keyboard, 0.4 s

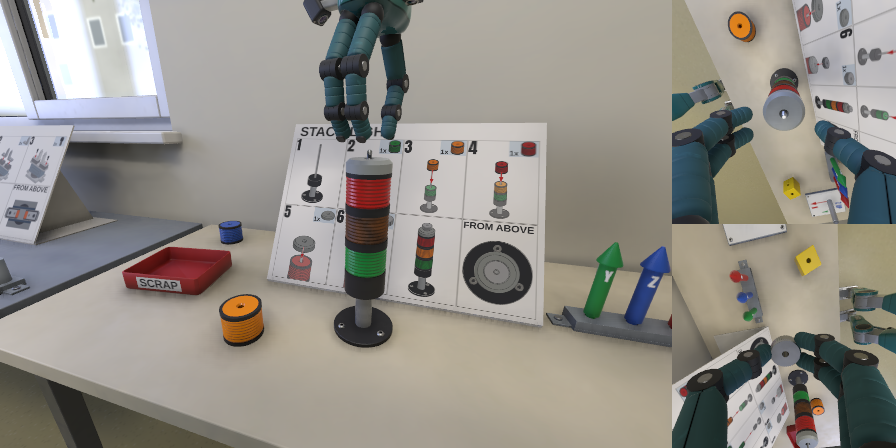R 315 -41 230, 0 100 0, -42 0 -91, 21, tips 0 -19 145, 12 18 146, -12 18 146. L 39 -5 312, 0 100 0, 58 0 81, 61, tips 0 40 146, 12 -38 146, -12 -38 146. Base. Head 17 19. Camera 256, 0 32 95, 100 0 0

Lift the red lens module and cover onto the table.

R> x15 thumb 0 0 -1 index 0 1 1 L> f44 w2 x14 thumb 0 -4 0 index 0 3 0 middle 0 3 0
